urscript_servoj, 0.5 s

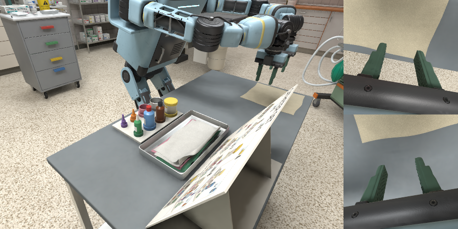R joints 104 -2 -81 61 76 -93 -27, 554 48 130, -1 -1 -100, 100 -1 -1, 46. L joints 112 41 -93 89 87 -84 -43, 558 242 133, 0 0 -100, -100 1 0, 46. Torso joints 413. Base. Camera 740 -865 472, -51 67 -54, 79 62 3
servoj([1.8204, -0.0355, -1.4173, 1.0717, 1.3212, -1.6219, -0.4784]) # right
rq_move(148) # right
servoj([1.9477, 0.7158, -1.6189, 1.5478, 1.5178, -1.4695, -0.7453]) # left
rq_move(149) # left
set_torso([0.413])
set_base([0.000, 0.000, 0.0000])

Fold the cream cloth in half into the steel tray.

servoj([1.8197, -0.0299, -1.4163, 1.0776, 1.3217, -1.6213, -0.4783]) # right
servoj([1.9485, 0.7128, -1.6193, 1.5490, 1.5170, -1.4712, -0.7413]) # left
set_base([0.000, 0.046, 0.0003])
